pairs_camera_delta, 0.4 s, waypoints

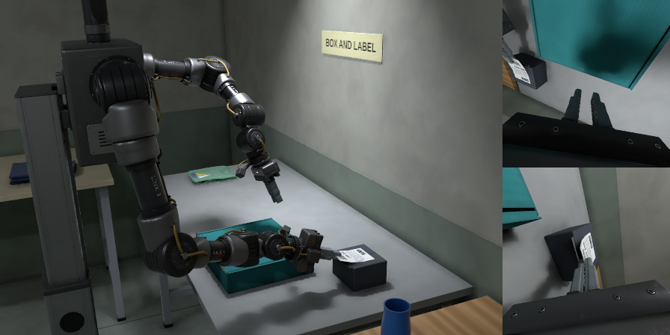R 238 247 1453, 89 19 41, 28 -94 -17, 0. L 83 100 1666, 41 90 15, -33 -1 94, 20. Base. Camera 781, -4 -95 -30

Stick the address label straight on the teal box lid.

R: position x=+10 y=-30 z=-5 rotation rx=-3.9 ry=-2.9 rz=+10.1 | L: position x=+0 y=+0 z=+0 | base forward=+0 left=+0 turn_left=+0.0
